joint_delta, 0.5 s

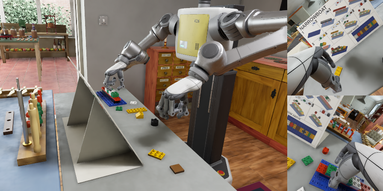R joints 36 34 -57 129 14 -98 84, 541 -92 68, 2 15 -99, 99 -12 0, 15, tips 16 29 122, 17 73 124, 7 47 80, -11 43 71. L joints 47 93 -74 128 40 -37 63, 550 380 114, 0 0 -100, -98 20 0, 16, tips 16 -28 123, 17 -74 124, 6 -47 80, -11 -43 71. Torso joints 669. Base. Camera 985 863 414, -52 -79 -33, -85 53 5

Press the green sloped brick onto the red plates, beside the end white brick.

R511592551487612636382501t499499500i500500500m500500500r500500500 L499499500499498500501499t500500500i500500500m500500500r500500500 T501 B500500500
